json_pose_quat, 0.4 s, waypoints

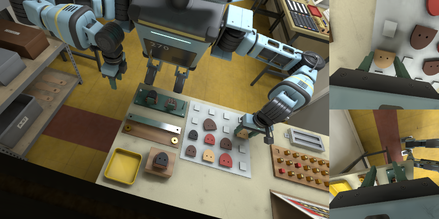R 374 -167 110, 0 0 -100, -100 0 0, 46. L 391 434 24, -2 1 -100, 0 -100 -1, 56. Base. Camera 794 61 650, -55 0 -84, -23 96 15
{"right": {"position": [0.374, -0.167, 0.110], "rotation": [0.002, 0.708, -0.707, 0.000], "gripper": 0.046}, "left": {"position": [0.391, 0.434, 0.024], "rotation": [0.003, -1.000, 0.000, 0.008], "gripper": 0.056}, "base": [0.000, 0.000, 0.000]}

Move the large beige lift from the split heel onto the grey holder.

{"left": {"position": [0.391, 0.433, 0.020], "rotation": [0.005, -1.000, 0.000, 0.008], "gripper": 0.070}}
